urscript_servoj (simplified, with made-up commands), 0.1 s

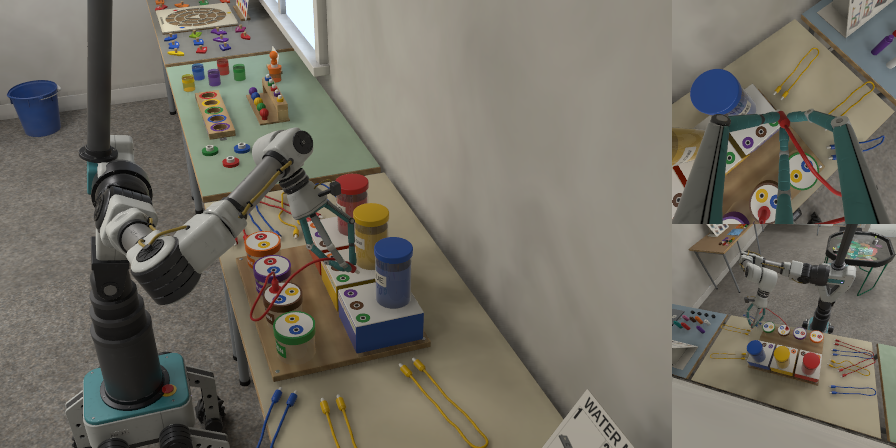R joints -18 103 54 117 -100 98 12, 525 -438 262, 40 -34 -85, -88 -39 -26, 12, tips 0 -14 197, 10 6 198, -10 6 197. Torso joints 202. Base. Camera 163 -1726 1224, 22 81 -54, 96 -28 -3
servoj([-0.3109, 1.7970, 0.9484, 2.0338, -1.7433, 1.7056, 0.2061])
rq_move(238)
set_thumb([0.000, -0.014, 0.197])
set_index([0.010, 0.006, 0.198])
set_middle([-0.010, 0.006, 0.197])
set_torso([0.202])
set_base([0.000, 0.000, 0.0000])

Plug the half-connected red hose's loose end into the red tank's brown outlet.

servoj([-0.3197, 1.8741, 0.9506, 2.0489, -1.6626, 1.6464, -0.1148])
rq_move(227)
set_thumb([0.000, 0.006, 0.189])
set_index([-0.019, -0.011, 0.183])
set_middle([0.017, -0.009, 0.184])
set_base([0.000, 0.000, 0.0004])
